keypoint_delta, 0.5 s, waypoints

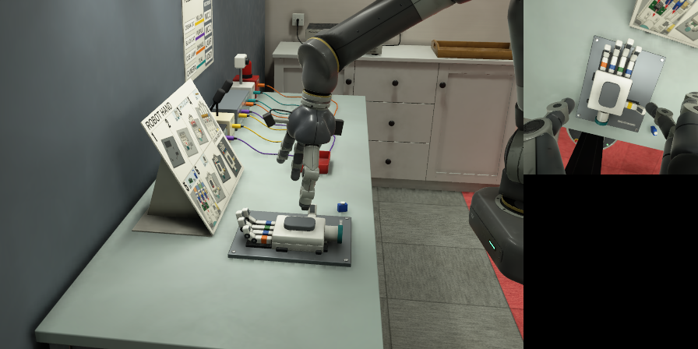R 85 500 1177, -14 99 -1, -8 0 100, 124, tips 0 -75 176, 30 122 159, 0 72 178, -30 122 159. Camera 643, 0 38 93, 100 0 0

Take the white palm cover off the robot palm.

R477579499550501497521504503t500500500i500502498m500500500r500502497
